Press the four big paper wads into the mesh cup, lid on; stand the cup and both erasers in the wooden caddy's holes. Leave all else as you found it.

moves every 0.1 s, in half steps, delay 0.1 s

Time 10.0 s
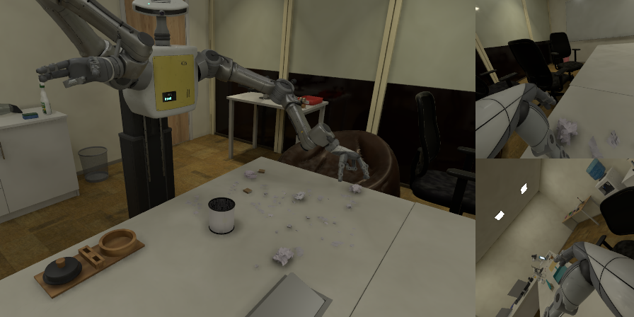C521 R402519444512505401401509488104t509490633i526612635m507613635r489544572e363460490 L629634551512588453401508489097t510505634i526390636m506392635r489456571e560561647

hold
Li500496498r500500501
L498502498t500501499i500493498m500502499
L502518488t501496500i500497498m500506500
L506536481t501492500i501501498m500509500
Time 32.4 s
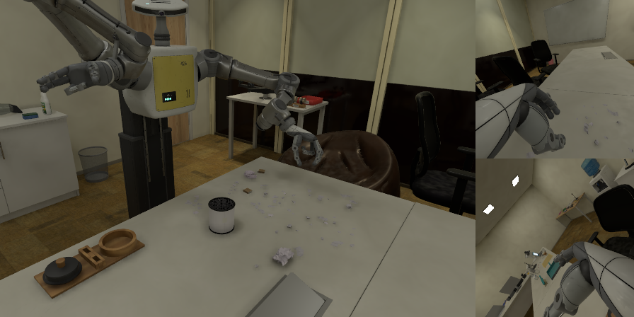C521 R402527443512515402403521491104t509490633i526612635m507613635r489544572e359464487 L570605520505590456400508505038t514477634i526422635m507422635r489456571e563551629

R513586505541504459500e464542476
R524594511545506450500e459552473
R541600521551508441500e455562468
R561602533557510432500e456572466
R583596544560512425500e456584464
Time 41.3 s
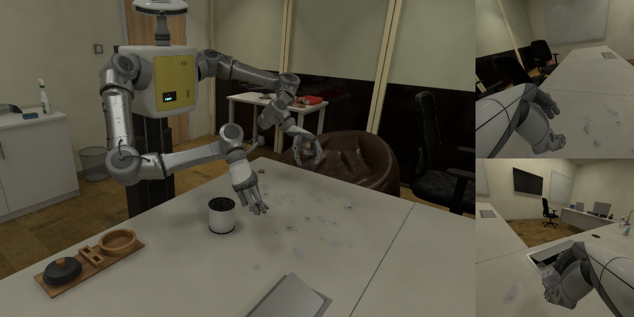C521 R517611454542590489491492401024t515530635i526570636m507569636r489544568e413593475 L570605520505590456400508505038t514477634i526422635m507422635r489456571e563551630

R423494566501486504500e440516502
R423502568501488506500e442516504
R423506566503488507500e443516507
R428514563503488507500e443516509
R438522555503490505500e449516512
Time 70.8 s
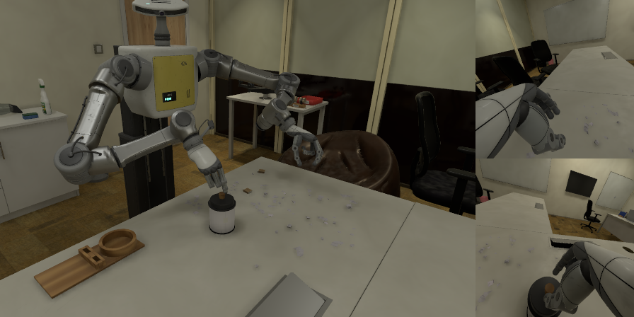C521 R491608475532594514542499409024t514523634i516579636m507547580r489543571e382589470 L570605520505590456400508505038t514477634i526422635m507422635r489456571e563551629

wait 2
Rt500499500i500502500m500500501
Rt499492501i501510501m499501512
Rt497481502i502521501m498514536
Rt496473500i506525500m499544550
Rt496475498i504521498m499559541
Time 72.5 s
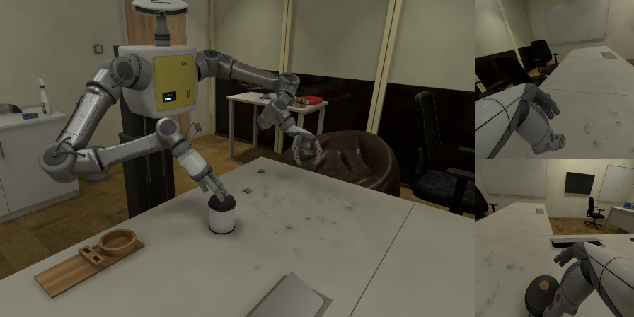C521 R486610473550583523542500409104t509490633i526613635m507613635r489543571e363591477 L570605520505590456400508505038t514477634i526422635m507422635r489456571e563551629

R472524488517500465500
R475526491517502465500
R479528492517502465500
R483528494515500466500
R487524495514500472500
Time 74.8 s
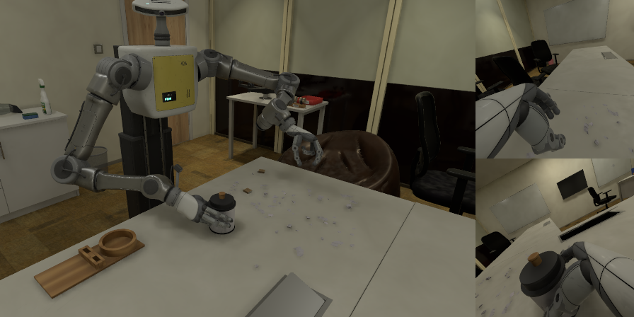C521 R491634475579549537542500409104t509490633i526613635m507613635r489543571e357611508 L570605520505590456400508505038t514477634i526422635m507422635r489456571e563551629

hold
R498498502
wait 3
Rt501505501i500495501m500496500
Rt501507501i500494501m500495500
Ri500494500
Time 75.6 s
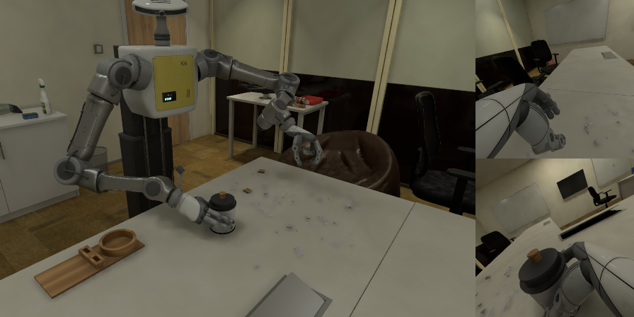C521 R492635476579549537542500409099t509494634i526608636m507610635r489543571e358613509 L570605520505590456400508505038t514477634i526422635m507422635r489456571e563551629

Rt501504500i500496500m500495500
Rt501503500i500496500m500495500
Rt501503500i500495500m500495500
Rt501504500m500495500
Ri500496500m500495500
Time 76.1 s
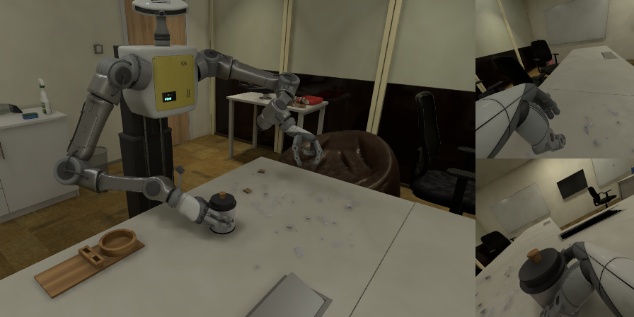C521 R492635476579549537542500409086t510500634i526601636m507603635r489543571e358613509 L570605520505590456400508505038t514477634i526422635m507422635r489456571e563551629

Rt501503500i500496500m500495500
Rt501504500i500496500m500495500
Rt500499500i500501500m500495500
Rt500503500i500499500m500499500
Rt500510501i500496501m500497500r500501498
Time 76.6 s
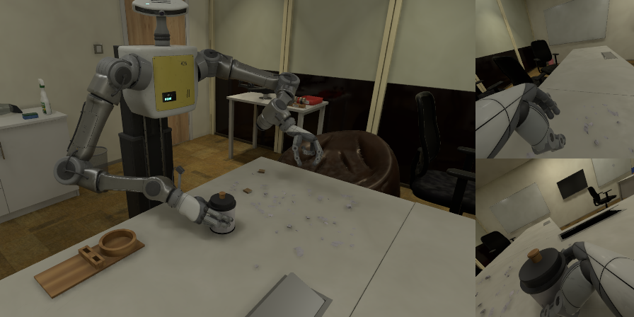C521 R492635476579549537542500409081t511501634i526599636m507597636r489543571e358613509 L570605520505590456400508505038t514477634i526422635m507422635r489456571e563551629

Rt501518500i499492500m500494499r500500497
Rt501519500i499492500m500492499r500500497
Rt500518500i499491500m500491499r500500497
Rt500517499m500490499r500500497
Rt500517499r500500497
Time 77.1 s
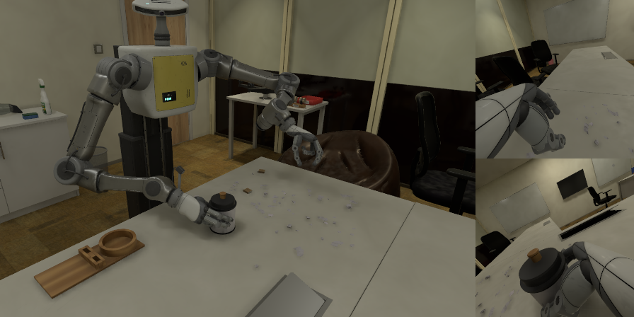C521 R492635476579549537542500409077t511504634i526597635m507598635r489544566e358613509 L570605520505590456400508505038t514477634i526422635m507422635r489456571e563551629

Rt500517499r500501497
R496484501502502500500t500517500r500501497
R492460498t500517500r500501497
R469448490500508502500t500517500
R437454479499516506500t500518500r500501498
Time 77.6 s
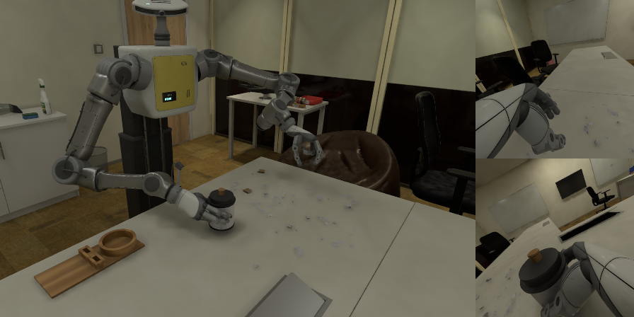C521 R490629475580549535539501408076t511504634i525596636m507597635r489545562e355611508 L570605520505590456400508505038t514477634i526422635m507422635r489456571e563551629

R410466471498524508500t500517500e439484528
R399476467498526508500t500517500r500502499
R395482464498528508500t500517500i500492500
R395486464498528510500t500517500
R395486464500530510500t500517500
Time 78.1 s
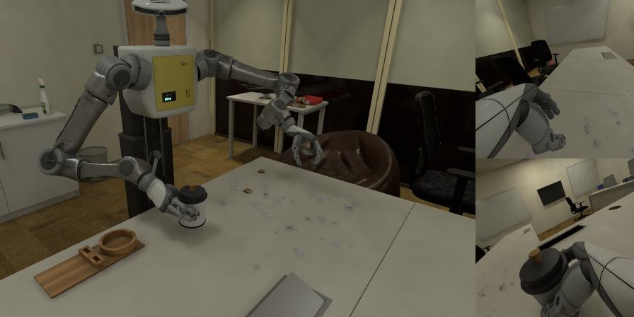C521 R466623466582555517519502402076t511504634i526596636m507597635r489547560e342607517 L570605520505590456400508505038t514477634i526422635m507422635r489456571e563551629

R395486464500530510500t500518500e448478542
R395486464498528510500t500518500e451474539
R397486465498528510500t500518500e457476540
R395486464498530510500t499518500e461476539
R395484464498530510500t499518500
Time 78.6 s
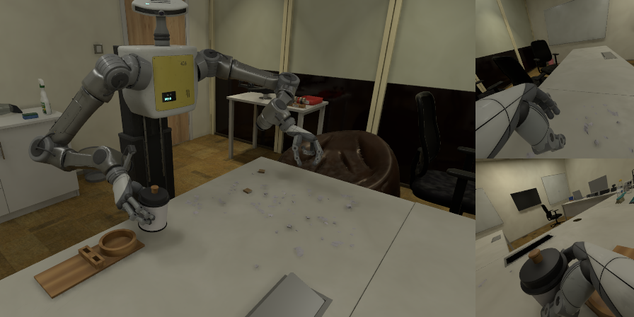C521 R438620456578563496492503400076t511504634i526596635m507597635r489547560e327601529 L570605520505590456400508505038t514477634i526422635m507422635r489456571e563551629

R401490465498528510500t499518500
R412500470498526510500t499518500
R435512477498518508500t499518500
R466526489499510504500t499518500
R486526497t499518500e506508511
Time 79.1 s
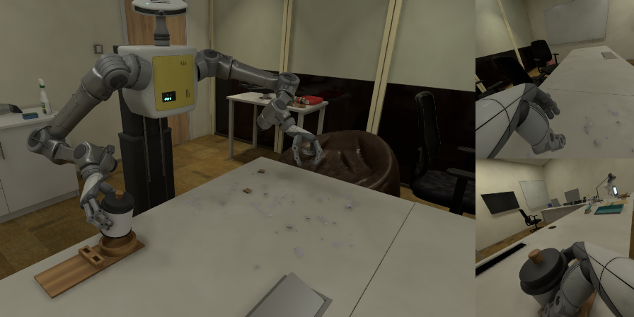C521 R416622447570568479472500404076t511504634i526596635m507597635r489547560e321597540 L570605520505590456400508505038t514477634i526422635m507422635r489456571e563551629

R496514501t499518499e504504503
Rt499518499
Rt499518500
Rt499517500
R500498502t499517500
Rt499518500
Rt499518500
Rt499518500
Rt499518500
Rt499518500
R498500500502502502500t499518500
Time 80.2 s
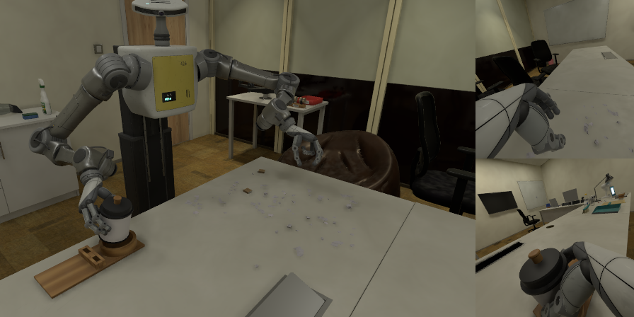C521 R415624447570568479471500404076t511504634i526596635m507597635r489547560e321597541 L570605520505590456400508505038t514477634i526422635m507422635r489456571e563551629

R498504498505502507500t499518500
R498506498t499518499i499493500
R498506500502500502500t499518499
R502504500t499518500
R510500500t499517500
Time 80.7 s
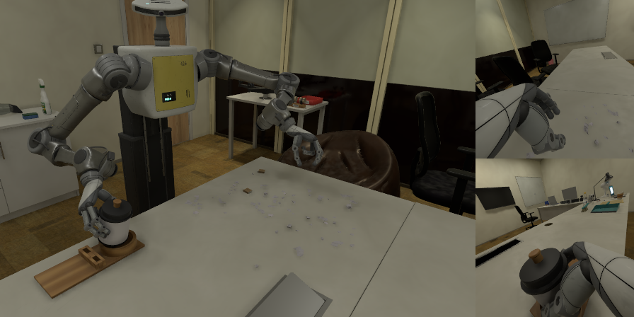C521 R415626446567571480470502405076t511504634i526596635m507597635r489547560e321597538 L570605520505590456400508505038t514477634i526422635m507422635r489456571e563551629

R517498497t499517500m500491500
R517498497t499517500
R511500498498500498500t499517500
R504500501498500491500t499517499
R495502505495500485500t499518499
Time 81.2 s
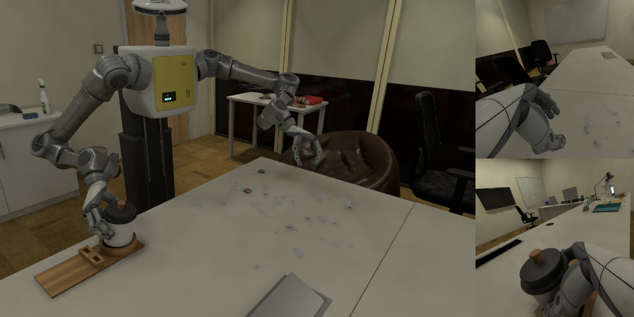C521 R418626445569569480470502405076t511504634i526596635m507597635r489547560e324600538 L570605520505590456400508505038t514477634i526422635m507422635r489456571e563551629

R487506505494500480500t499518499
R485510505494500480500t499517500
R487512505494500480500t499517500
R489512506495500483500t499517500
R489514504497500487500t499518500
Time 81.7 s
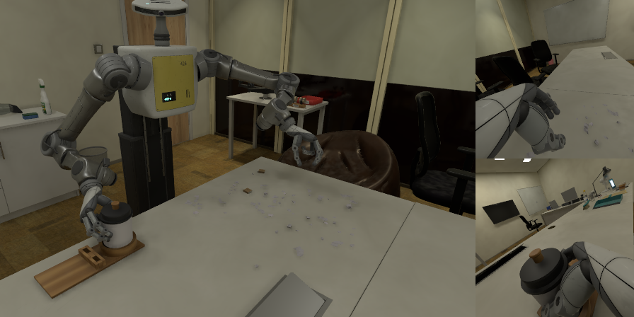C521 R416629446580555477471502404076t511504634i526596635m507597636r489547560e327603550 L570605520505590456400508505038t514477634i526422635m507422635r489456571e563551629

R493516505497500493500t499518500
R495516505t499518500
R497514504t499518499
R498510502t498517499e504502501
Rt498517499e500500498
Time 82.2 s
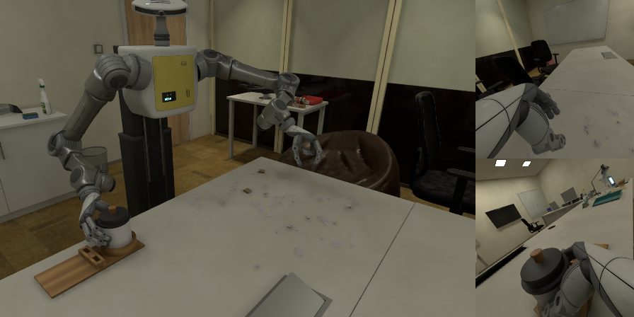C521 R415633447582553476471502404076t511504634i526596635m507597636r489547560e329605554 L570605520505590456400508505038t514477634i526422635m507422635r489456571e563551629

Rt498517500
Rt498517500
Rt498517500
Rt498518500
Rt498518500
Rt498518500
Rt499509500i500496500m500496499
Rt500499500i500499500m500499500
Ri500501500m500501500
hold
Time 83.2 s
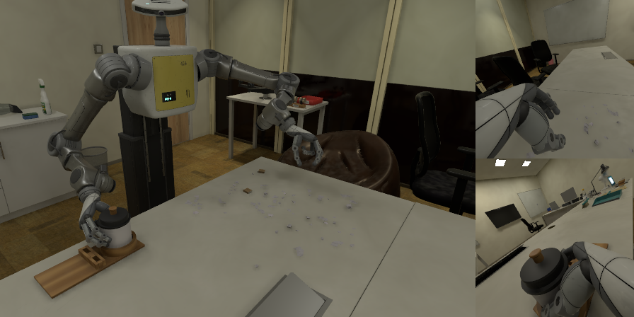C521 R415633447582553476471502404079t511502634i526596635m507598635r489547560e329605553 L570605520505590456400508505038t514477634i526422635m507422635r489456571e563551629

Rt500501500i500501500m500501500
Rt500499500i500502500m500501500
Rt499496500i500506500m500505500
Rt499491500i500509500m500508500r500498505
Rt498490500i500511500m500510500r500497507
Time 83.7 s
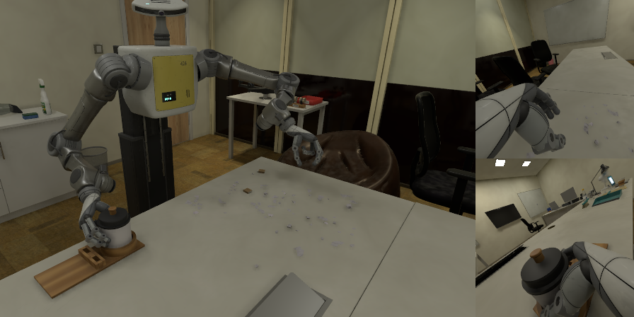C521 R415633447582553476471502404090t510498634i526603635m507603636r489546561e329605554 L570605520505590456400508505038t514477634i526422635m507422635r489456571e563551629

Rt499492499i500509500m500510500r500497507
Rr500499506
hold
Rr500500503
hold
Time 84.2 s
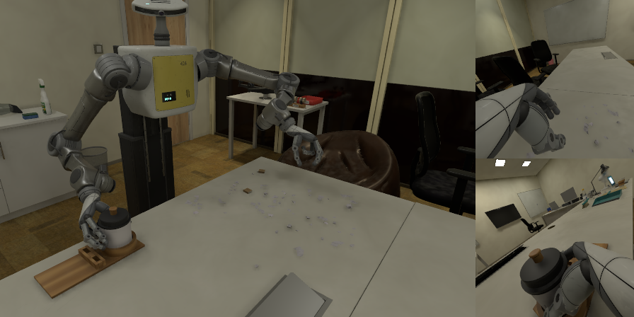C521 R415633447582553476471502404104t509490633i526610636m507613636r489544570e329605554 L570605520505590456400508505038t514477634i526422635m507422635r489456571e563551629

hold
hold
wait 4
R493492503
R482478507
R474466509
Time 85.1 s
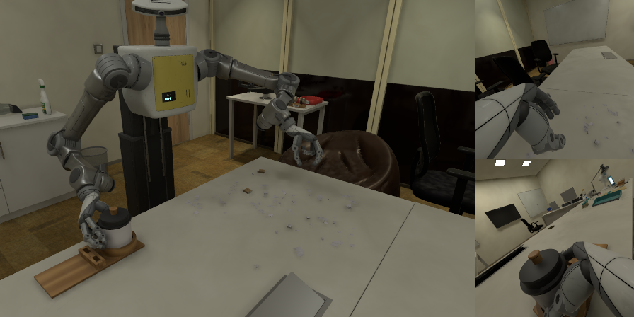C521 R413631447582553476471502404104t509490633i526610636m507613636r489543571e327603554 L570605520505590456400508505038t514477634i526422635m507422635r489456571e563551629

R469460510
R465456511e460460504
R461450512e454452505
R461452510e458456506
R469462510e468466506
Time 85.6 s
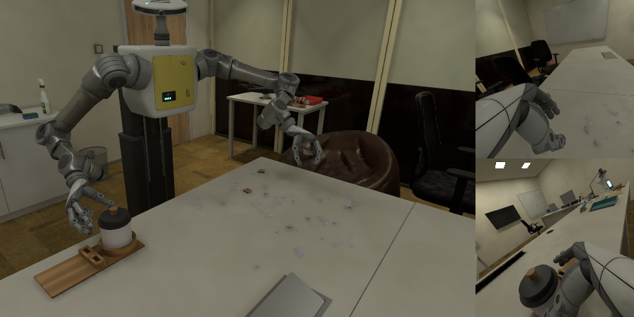C521 R404620450581553476471502404104t509490633i526610636m507613636r489543571e316592556 L570605520505590456400508505038t514477634i526422635m507422635r489456571e563551629

R482476507e483480505
Re494492501
R500496502
hold
hold
Ri499502499m500499500
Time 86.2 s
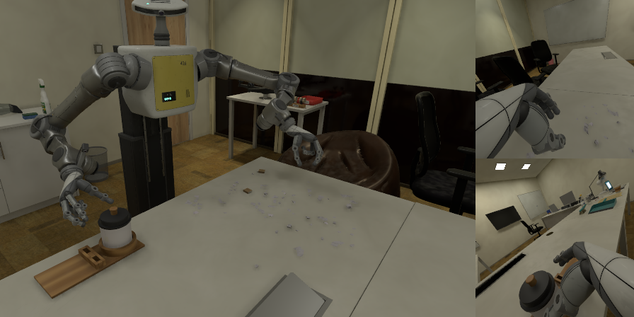C521 R402617451582553476471502404104t509490633i526610636m507613636r489543571e314589556 L570605520505590456400508505038t514477634i526422635m507422635r489456571e563551629

Ri497502499m499481498
Ri494503499m498452484
Ri493504498m499440459
Ri494504498m501458452
Rm501481466
hold
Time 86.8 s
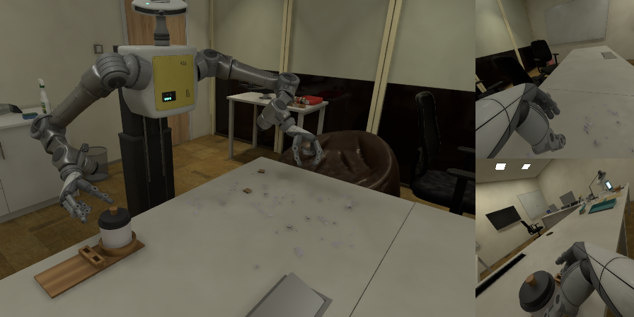C521 R402617451582553476471502404074t509490633i517609635m506549591r489543571e314589556 L570605520505590456400508505038t514477634i526422635m507422635r489456571e563551629

Rm500498493
hold
R500486502496496501500t501506501i500498500
R500462502491490504500t502510501i500495500
R508442502486484507500t502512501i500492500
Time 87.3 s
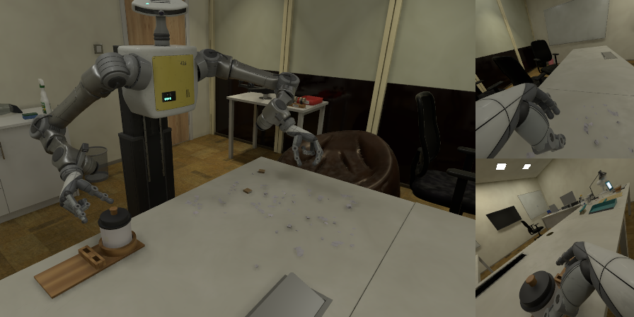C521 R402615451582553477473500404067t509493634i517606636m506547581r489543571e312587555 L570605520505590456400508505038t514477634i526422635m507422635r489456571e563551629

R524432501482478510500t502511500i500495499
R549440502477476512500t502510500e482470437
R571456502475474513500t502511500i500496499e498492428
R589476502475472513500t502511500i500493499
R602486502477472514500t500504500i499490500
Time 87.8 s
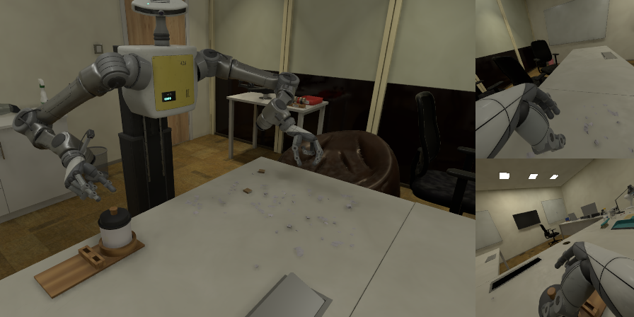C521 R411602451580558482492482402047t512509634i517598636m506547581r489543571e308581543 L570605520505590456400508505038t514477634i526422635m507422635r489456571e563551629

R607492504477474514500t500503500i499490500
R609496506477474514500t500502500i499495500
R611496506477472514500i500496500
R609494508477472514500e556508395
R608496512477472514500t500501500e560502398
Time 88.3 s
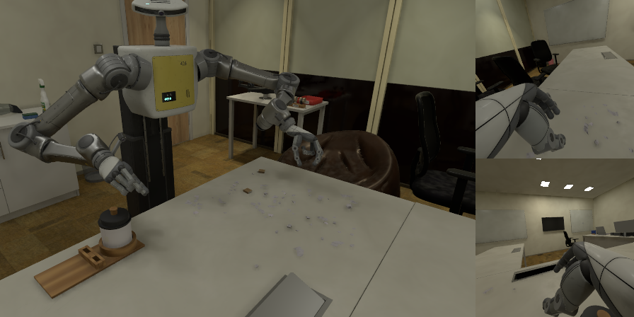C521 R443600451575566489522460411034t513516634i516586636m506547581r489543571e322588513 L570605520505590456400508505038t514477634i526422635m507422635r489456571e563551629

R604496519475472513500t500504499i501493499m500500499r500500499e565498403
R603496527477472514500t500498500i500500499r500500501
R599494533477472514500t500499500i500499500r500500501
R596494540477472514500t500499501i500504501
R594496548477472514500t500501500
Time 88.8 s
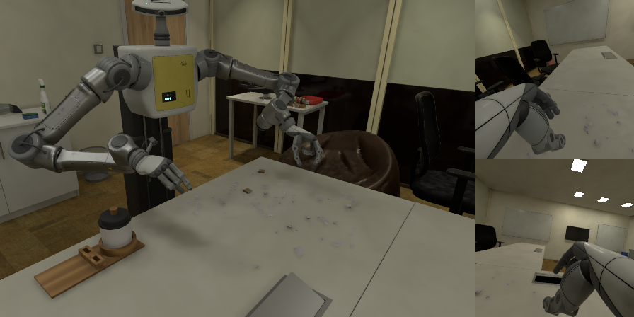C521 R471600457568573492549447431033t513516634i516583635m506547580r489543572e340588489 L570605520505590456400508505038t514477634i526422635m507422635r489456571e563551629

R593496556477472514500i500501500r500500499
R590496561477472514500e589484433
R586496569477472514500e592482437
R581496574477472514500
R575496581479472514500
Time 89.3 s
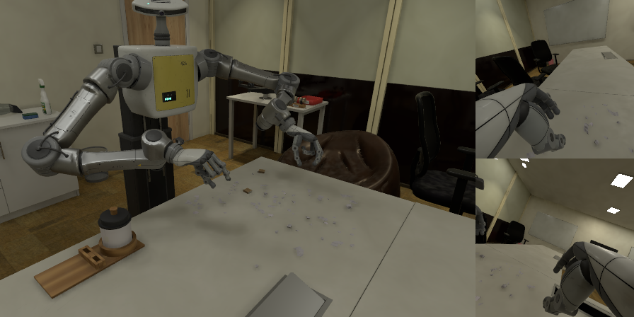C521 R495600472560580490570442458032t513517634i516584635m506547580r489543571e363585473 L570605520505590456400508505038t514477634i526422635m507422635r489456571e563551629

R566496585479472514500
R557496589477472514500
R546496593476472516500e592478470
R537496597478472516500e591476474
R527498599479472514500e587482483
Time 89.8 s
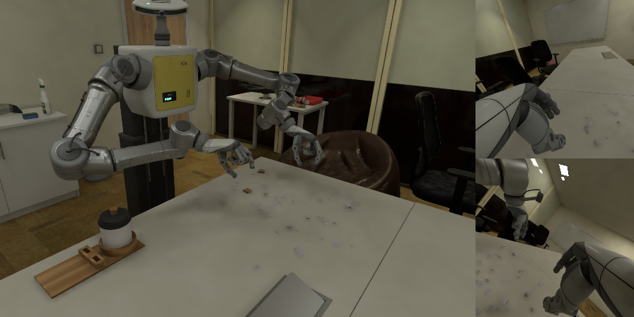C521 R511600494551585486584447490032t513517634i516584635m506547580r489543571e387581465 L570605520505590456400508505038t514477634i526422635m507422635r489456571e563551629

R517498606479472514500e586486489
R508496608477472514500
R500496610476472516500
R495498613476472516500
R494504607479472514500
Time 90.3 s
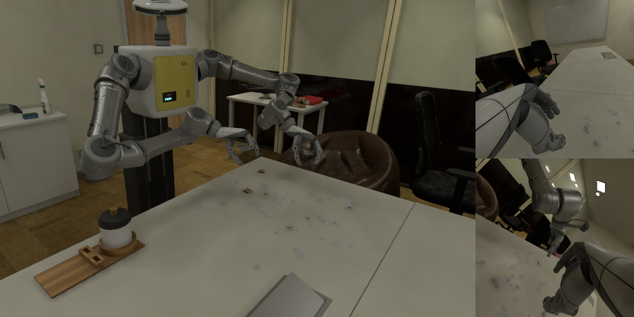C521 R514600522544587479589460522032t513517634i516584635m506547580r489543571e411580465 L570605520505590456400508505038t514477634i526422635m507422635r489456571e563551629

R494514599479472514500e592488521
R494530580476474516500
R496550558476474516500
R499572536479472514500
R498592518479472514500e513496505
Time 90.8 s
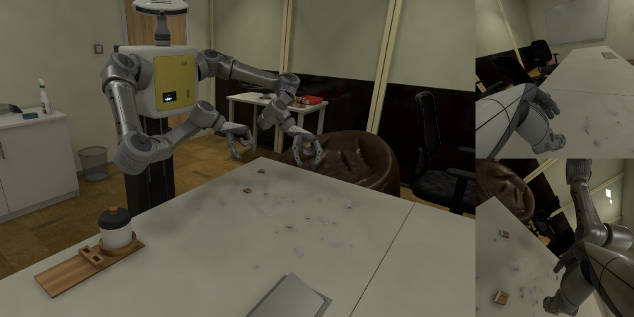C521 R514609543538588470584481551032t513517634i516584635m506547580r489543571e429579470 L570605520505590456400508505038t514477634i526422635m507422635r489456571e563551629

R496600507481476512500e507502506
R498596502486482509500e500512508
R498582500491488506500
R498562500495494503500
R498540502
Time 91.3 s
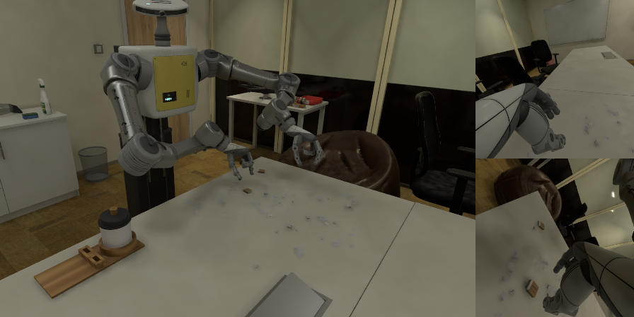C521 R514631544536586464575496566032t513517634i516584635m506547580r489543571e430581472 L570605520505590456400508505038t514477634i526422635m507422635r489456571e563551629

hold
R498502500
hold
hold
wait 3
R500510498t501503500i500497500
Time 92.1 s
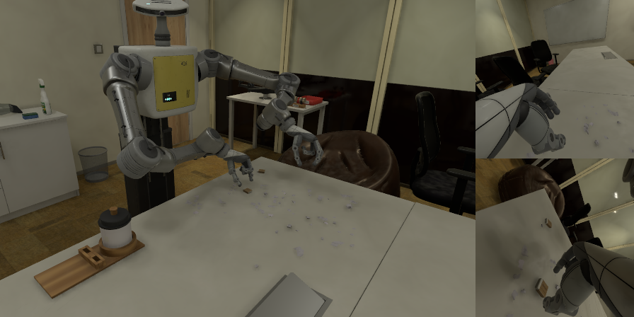C521 R514637544536586464575496566032t513517634i516584635m506547580r489543571e428584473 L570605520505590456400508505038t514477634i526422635m507422635r489456571e563551629

R503524496t501504500i500495500
R503526496502498502500i500495500
R500524498t501503500i500495500
R500520498500500500500t501503500i500495500m500501501
R498516500i500495500
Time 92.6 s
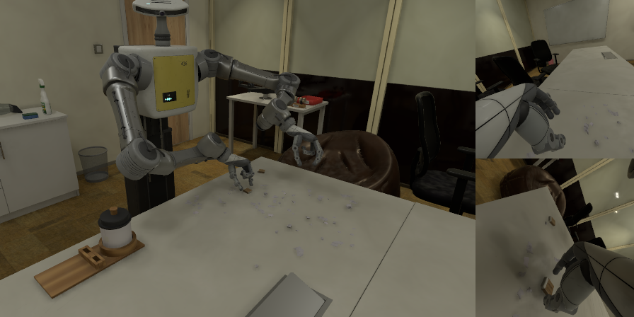C521 R514643543535587465574497567025t514521634i517579635m506546580r489543571e427587475 L570605520505590456400508505038t514477634i526422635m507422635r489456571e563551629

Rt501503500i500495500
R498502500t501503500i500495500
Rt501504500i500495500
Ri500495500
Rt501504500i500495500
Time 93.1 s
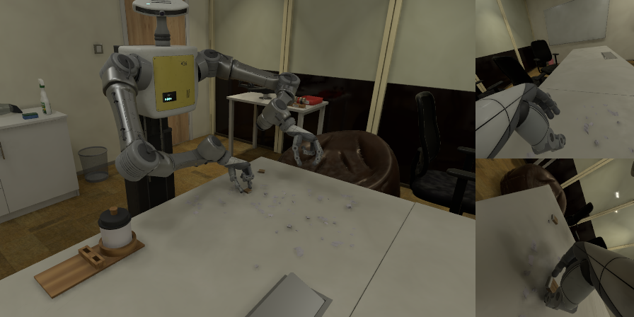C521 R514644543535587465575497567019t514525634i517572636m506547580r489543571e426587475 L570605520505590456400508505038t514477634i526422635m507422635r489456571e563551629

Rt501504500i500494500
Rt501504500i500494500
Rt501505500i501494500
Rt501505500i500497499
R498498502t500504499i501494498m500500499
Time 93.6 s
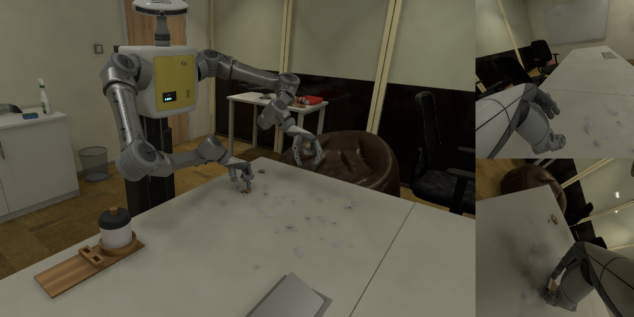C521 R514644543535587465575497567013t515528634i517566636m506547581r489543571e426587475 L570605520505590456400508505038t514477634i526422635m507422635r489456571e563551629

R498488500t500508498i501490497m500500497r500500498
R498476500t501510498i502489497r500500497
R498470500t501507498i501494498m500500497r500500497e512478490
R498474502t500506499i500496499m500500497r500500497
R498484502t500505499m500500497r500500497
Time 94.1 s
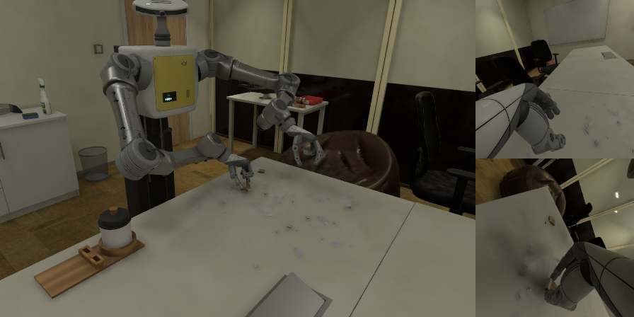C521 R514640543535587465575497567012t515528634i517564636m506548577r489543568e428584473 L570605520505590456400508505038t514477634i526422635m507422635r489456571e563551629

Rt500505499m500500497
Rt500505499m500500497r500501498
R500498500
hold
hold
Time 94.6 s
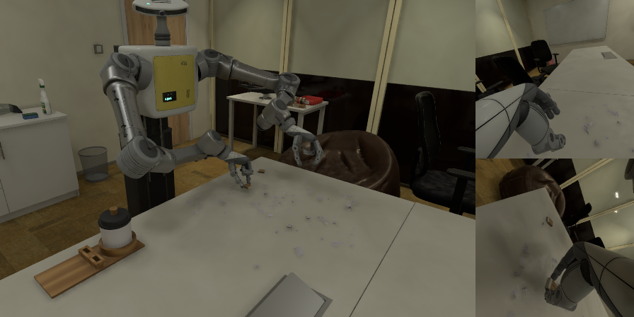C521 R514639543535587465575497567012t515528634i517565636m507548573r489544565e428584473 L570605520505590456400508505038t514477634i526422635m507422635r489456571e563551629

hold
R498472502502502500500
R498444500504504501500
R500416500506510501500
R500400500510514502500e526452481
R501390494512516502500t500506499i501494498m500500499r500501499
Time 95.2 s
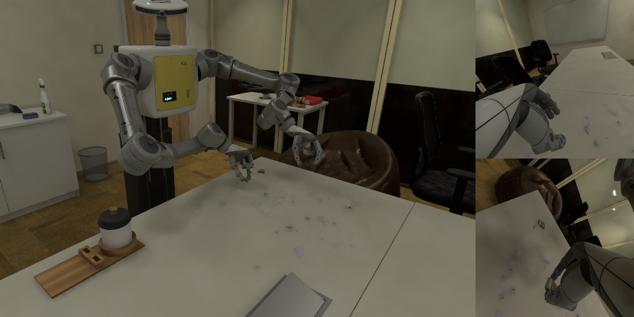C521 R514625543533588467578495563012t515528634i517565636m507548573r489544565e432577470 L570605520505590456400508505038t514477634i526422635m507422635r489456571e563551629

R502392482513516505500t500507499i501493498m500500498
R506406458515518505500t500508498i501492497m500500497r500501498
R514424433516520503500t500508498i501494498m500500497r500501498
R518452412516520503500t500506499i501495499
R519476396514518503500t500506499m500499500e443452458
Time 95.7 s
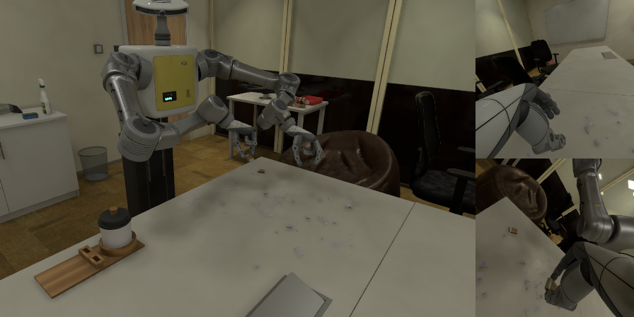C521 R517601533525593474587490548012t515528634i517565635m507548570r489546562e429562461 L570605520505590456400508505038t514477634i526422635m507422635r489456571e563551629

R521490390512516502500t500507499i501493498m500500501r500499500
R520496392512516502500t500508498i501492497m501500500
R520498392512516502500t500509498i501491497m500501499r500500499
R520498392512516502500t500511497i501490497m500501498
R518498391512516502500t501512497i502489497
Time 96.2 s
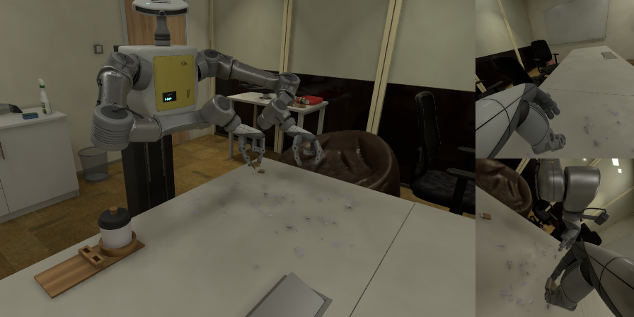C521 R522600503519597483594488533012t515528634i517564635m507548570r489546562e415552454 L570605520505590456400508505038t514477634i526422635m507422635r489456571e563551630

R514498391512516502500t501512497r500501499
R504498391514516503500t501511497m500500499
R494496391514518503500t500511497i501489496
R481496392512518502500t500511497e464464488
R470498396512518502500t500511498
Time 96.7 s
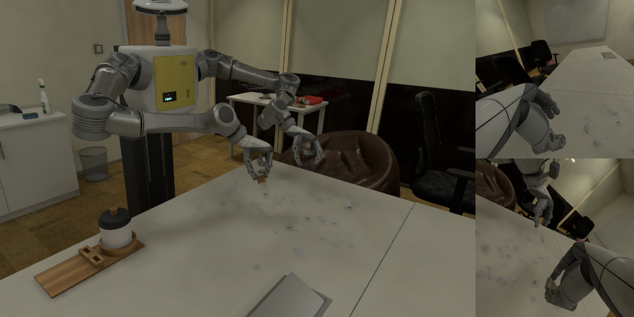C521 R523600474514599493598488516012t515529634i517564636m507549568r489547560e405544450 L570605520505590456400508505038t514477634i526422635m507422635r489456571e563551630

R457498399514518503500t501511498
R448498404514518503500t501511498
R437496411512516502500t501512497
R429498418511516504500t501512497
R422498423511516504500t500508498i501493498
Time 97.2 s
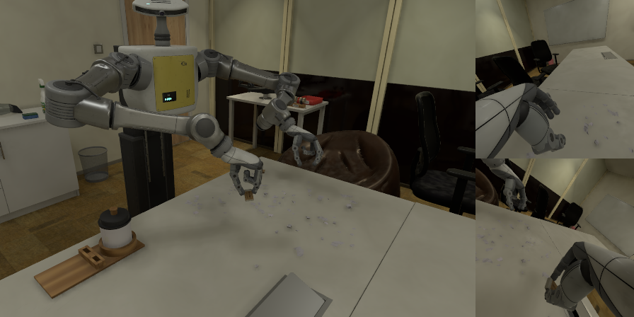C521 R509600448511599503599489499012t515529634i517564635m507549568r489547560e390535449 L570605520505590456400508505038t514477634i526422635m507422635r489456571e563551630

R416498430511516504500t500505499i501496499m500499501r500499501
R410498439513516505500t500505499m500499502r500499502e444466505
R407498446513518505500t500505499m500499503r500499503
R403498456513518505500t500505499
R397498465513516505500t500505499m500500502
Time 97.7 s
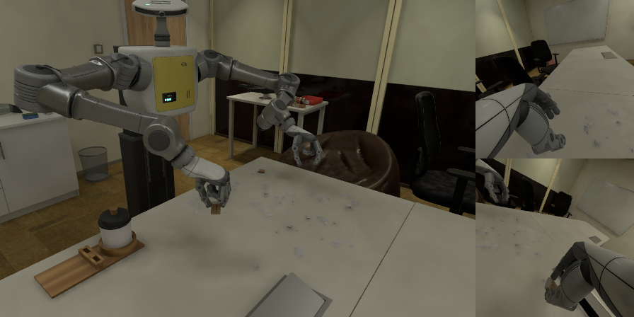C521 R485600431509599514598493482012t515528634i517565636m507548570r489546563e372527452 L570605520505590456400508505038t514477634i526422635m507422635r489456571e563552630

R395498474513516505500t500505499
R391498484513516505500t500506499i500493498
R391498496514516503500t501507499i501492498m500500499r500500499
R393498505514516503500t501509498i501491497m500500498
R392498510513516505500t501510497i502491497m500501497r500501498
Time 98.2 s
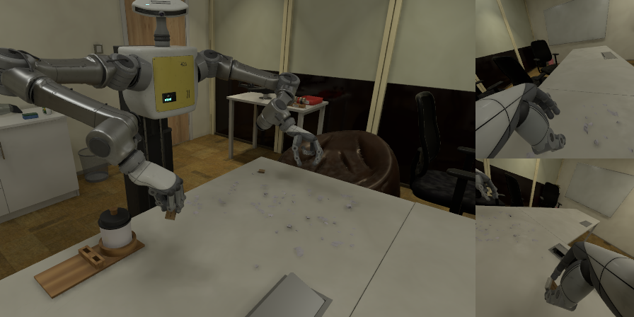C521 R456600427510596525594499467012t515528634i517565636m507548571r489546563e353517460 L570605520505590456400508505038t514477634i526422635m507422635r489456571e563552630

R391498512513514505500t501511497i502490497r500501498
R391498514513514505500t501512497i502489497
R391500514513514505500t501511498m500500499r500500499
R391500514513514505500t501511498
R391500514513514505500
